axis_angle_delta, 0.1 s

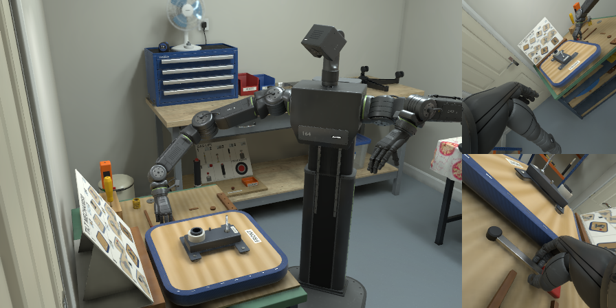R 487 -505 24, 0 0 -100, 75 67 0, 19, tips 12 23 105, 20 55 105, 5 54 105, -8 34 55, -18 33 50. L 430 250 370, 0 0 -100, -71 70 0, 81, tips 13 10 103, 18 -89 104, 3 -90 105, -11 -90 102, -24 -88 86. Base. Camera 1728 308 890, -85 -37 -36, -40 92 -1

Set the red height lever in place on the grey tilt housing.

right position: 0.1 0.1 -0.1; rotation: -0.64 0.64 0.43 0.4; gripper: 2.0; thumb: 0.0 0.3 0.0; index: 0.0 -0.2 0.0; middle: 0.0 0.0 0.1; ring: 0.0 0.0 0.0; little: 0.0 0.0 0.0
left position: 0.0 0.0 0.0
base: 0.0 0.0 0.0
